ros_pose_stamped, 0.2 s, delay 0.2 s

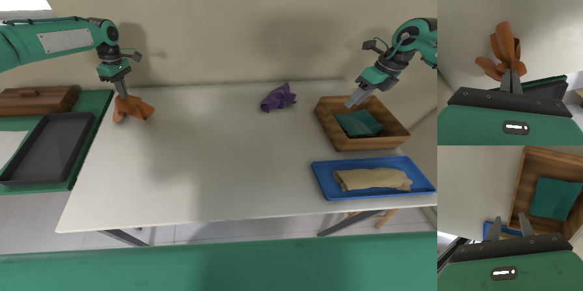R 587 -478 174, 1 14 -99, 38 -92 -13, 40. L 722 330 132, -17 5 -98, -95 26 17, 3. Head -3 53. Camera 130 -5 573, 60 -3 -80, -5 -100 0
right_pose: {position: {x: 0.5868, y: -0.4784, z: 0.1737}, orientation: {x: -0.978, y: -0.194, z: -0.020, w: 0.068}}
right_gripper: {position: 0.0402}
left_pose: {position: {x: 0.7216, y: 0.3297, z: 0.1320}, orientation: {x: 0.602, y: -0.793, z: -0.070, w: 0.051}}
left_gripper: {position: 0.0028}
head: {pan: -0.050, tilt: 0.923}

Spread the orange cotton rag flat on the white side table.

right_pose: {position: {x: 0.5799, y: -0.4286, z: 0.1806}, orientation: {x: -0.948, y: -0.295, z: -0.042, w: 0.108}}
left_pose: {position: {x: 0.7016, y: 0.3039, z: 0.1929}, orientation: {x: 0.629, y: -0.776, z: -0.041, w: 0.030}}
left_gripper: {position: 0.0000}
